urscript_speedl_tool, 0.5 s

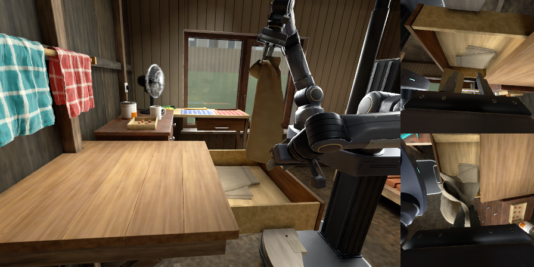R 281 -81 880, -21 98 -2, -97 -21 -10, 10. L 257 261 541, -7 71 70, -100 0 -9, 45. Base. Camera 1156, 1 28 96, 100 -4 0

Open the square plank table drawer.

speedl(in_tool([0.000, 0.000, 0.000, 0.00, 0.00, 0.00]), a=5) # right
rq_move(242) # right
speedl(in_tool([0.000, 0.000, 0.000, 0.00, 0.00, 0.00]), a=5) # left
rq_move(151) # left
set_base([0.000, 0.000, 0.000])
